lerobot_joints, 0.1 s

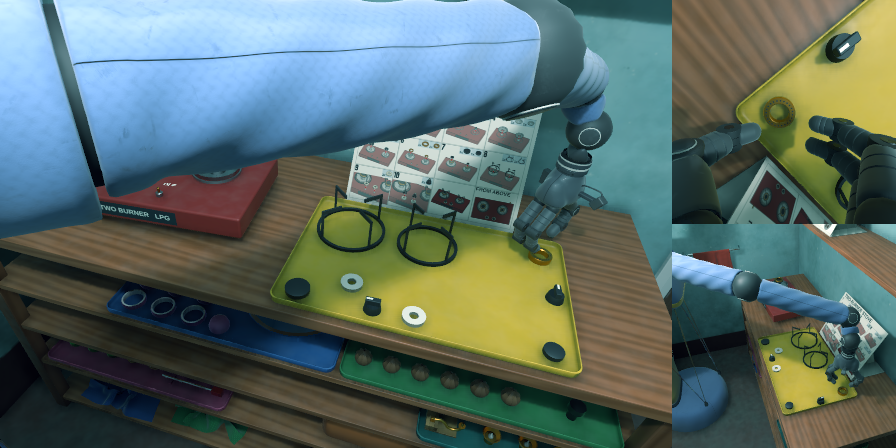R joints 89 41 -126 33 -67 30 -54, 899 -759 57, -1 1 -100, -79 61 1, 56, tips 0 -40 165, 15 39 166, -15 39 166. Torso joints 749. Base. Camera 13 -562 677, 75 23 -61, 33 -94 5
{"j1.pos": 88.5, "j2.pos": 41.3, "j3.pos": -126.4, "j4.pos": 33.0, "j5.pos": -66.5, "j6.pos": 30.4, "j7.pos": -53.9, "grip.pos": 37, "thumb_x.pos": 0.0, "thumb_y.pos": -40.0, "thumb_z.pos": 165.4, "index_x.pos": 15.2, "index_y.pos": 39.3, "index_z.pos": 166.3, "middle_x.pos": -15.2, "middle_y.pos": 38.7, "middle_z.pos": 166.3, "t1.pos": 748.9, "forward.pos": 0.0, "left.pos": 0.0, "turn_left.pos": 0.0}

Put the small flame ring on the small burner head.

{"j1.pos": 87.4, "j2.pos": 39.9, "j3.pos": -127.8, "j4.pos": 29.3, "j5.pos": -66.0, "j6.pos": 32.3, "j7.pos": -55.5, "grip.pos": 37, "thumb_x.pos": 0.0, "thumb_y.pos": -39.2, "thumb_z.pos": 165.3, "index_x.pos": 15.2, "index_y.pos": 38.7, "index_z.pos": 165.9, "middle_x.pos": -15.2, "middle_y.pos": 38.8, "middle_z.pos": 166.2, "t1.pos": 749.0, "forward.pos": 0.0, "left.pos": 0.0, "turn_left.pos": 0.0}
